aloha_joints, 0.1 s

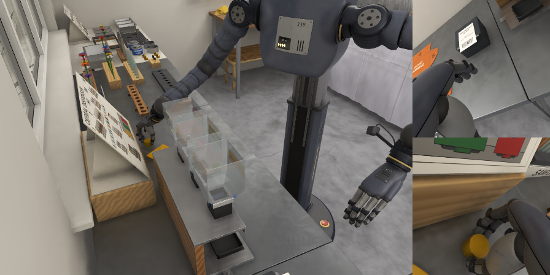R joints -1 37 -7 90 -1 -83 91, 421 -505 23, 0 -1 -100, 16 -99 1, 31, tips 15 21 125, 24 67 125, 6 67 125, -10 40 66, -21 39 59. L joints 41 89 -73 113 64 -24 17, 430 398 165, 0 0 -100, -94 34 0, 96, tips 15 23 117, 22 -117 118, 4 -118 118, -12 -118 115, -28 -115 95. Torso joints 811. Base. Camera 1150 464 819, -63 -54 -56, -62 78 -5
[0.710, 1.555, -1.281, 1.972, 1.110, -0.419, 0.297, 1.00, 0.015, 0.023, 0.117, 0.022, -0.117, 0.118, 0.004, -0.118, 0.118, -0.012, -0.118, 0.115, -0.028, -0.115, 0.095, -0.024, 0.647, -0.130, 1.564, -0.015, -1.450, 1.592, 0.33, 0.015, 0.021, 0.125, 0.024, 0.067, 0.125, 0.006, 0.067, 0.125, -0.010, 0.040, 0.066, -0.021, 0.039, 0.059, 0.811, 0.000, 0.000, 0.000]

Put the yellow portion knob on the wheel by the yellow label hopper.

[0.709, 1.557, -1.281, 1.972, 1.110, -0.418, 0.297, 1.00, 0.015, 0.023, 0.117, 0.022, -0.117, 0.118, 0.004, -0.118, 0.118, -0.012, -0.118, 0.115, -0.028, -0.115, 0.095, -0.041, 0.661, -0.122, 1.623, -0.012, -1.483, 1.582, 0.14, 0.016, 0.040, 0.120, 0.023, 0.062, 0.124, 0.005, 0.058, 0.122, -0.010, 0.040, 0.063, -0.021, 0.039, 0.057, 0.811, 0.000, 0.000, 0.000]
